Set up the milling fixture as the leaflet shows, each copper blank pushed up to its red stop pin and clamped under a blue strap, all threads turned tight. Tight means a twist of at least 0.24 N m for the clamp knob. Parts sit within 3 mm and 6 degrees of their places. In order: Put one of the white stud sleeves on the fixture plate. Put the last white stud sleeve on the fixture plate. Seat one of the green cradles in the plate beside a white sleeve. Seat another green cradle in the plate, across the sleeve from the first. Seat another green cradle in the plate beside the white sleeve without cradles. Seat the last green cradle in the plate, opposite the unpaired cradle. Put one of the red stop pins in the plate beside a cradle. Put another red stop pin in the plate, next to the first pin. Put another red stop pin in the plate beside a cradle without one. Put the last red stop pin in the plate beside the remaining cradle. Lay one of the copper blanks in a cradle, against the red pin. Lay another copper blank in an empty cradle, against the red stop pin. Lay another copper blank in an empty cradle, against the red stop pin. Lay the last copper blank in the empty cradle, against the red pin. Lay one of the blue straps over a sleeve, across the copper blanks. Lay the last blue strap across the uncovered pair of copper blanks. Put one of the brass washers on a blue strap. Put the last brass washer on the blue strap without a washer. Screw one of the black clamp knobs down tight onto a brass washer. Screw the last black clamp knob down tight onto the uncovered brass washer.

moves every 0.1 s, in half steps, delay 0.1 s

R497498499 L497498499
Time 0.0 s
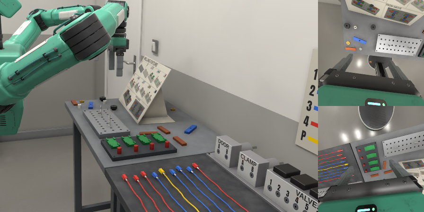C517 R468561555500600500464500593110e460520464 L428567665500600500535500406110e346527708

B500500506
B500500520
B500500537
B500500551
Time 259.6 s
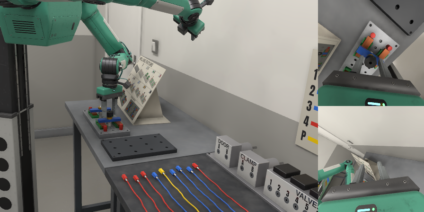C517 R535525583511549587578550462040e464486470 L458618601500600500453500412046e453571693

L496500500500406500478
L497498499500484500500
L497498499500566500500e550472504
L497498499500604500500
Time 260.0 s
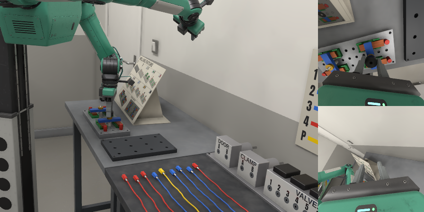C517 R535525583511549587578550462040e464486470 L458618601500600500487500401035e450573692

L497498499500610500500
L497498499498610501500
L497498499498610501500e565452498
L497498499500610500500
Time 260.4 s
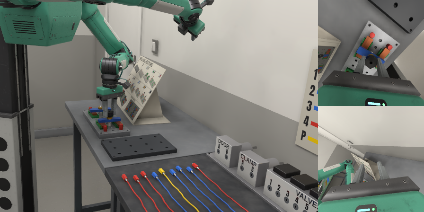C517 R535525583511549587578550462040e464486470 L458618601500600500418501442035e464564693

L497498499499610503500
L497498499499610503500
L497498499501608502500
L497498499501608502500
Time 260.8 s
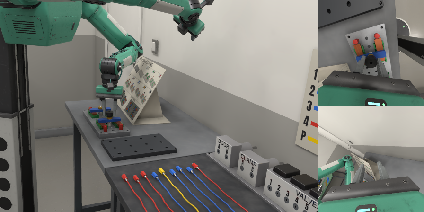C517 R535525583511549587578550462040e464486470 L458618601501600500401501512035e473557692

L497498499501608502500e552448479
L497498499501608502500
L497498499501610502500
L498498501501610502500
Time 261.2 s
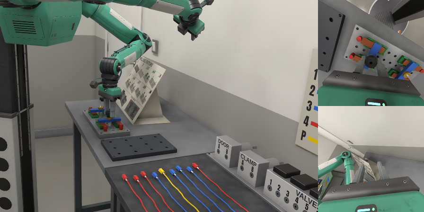C517 R535525583511549587578550462040e464486470 L458618601501600500450501587035e485543687

L498498501501608502500
L498498501501608502500
L498498501503608501500
L498498501500608500500
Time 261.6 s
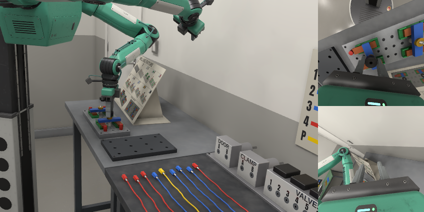C517 R535525583511549587578550462040e464486470 L458618600500600500531500595035e494533680

L498498501500608500500
L498498501500608500500
L500498500500610500500
L501498502500610500500
